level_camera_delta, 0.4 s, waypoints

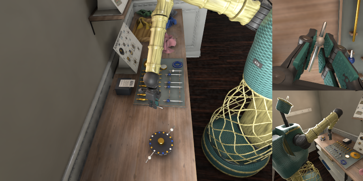R 4 871 665, 1 100 1, 52 -1 86, 15. Camera 966, -9 73 67, 99 13 0

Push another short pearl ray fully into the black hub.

R426510378500518501485
